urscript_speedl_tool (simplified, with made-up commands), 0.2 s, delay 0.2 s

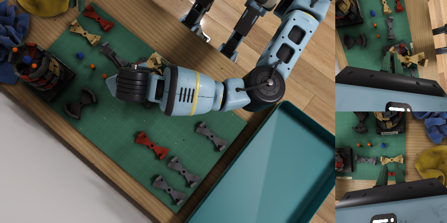R -285 919 503, -20 90 -38, -88 0 47, 18. L -122 891 271, -18 90 39, 91 0 42, 7. Base. Camera 1080, -1 98 18, 100 1 0

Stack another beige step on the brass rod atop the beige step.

right: speedl(in_tool([0.000, 0.000, 0.000, 0.00, 0.00, 0.00]), a=5)
right: rq_move(212)
left: speedl(in_tool([-0.043, -0.001, 0.091, 0.00, 0.00, 0.00]), a=5)
left: rq_move(255)
set_base([0.000, 0.000, 0.00])
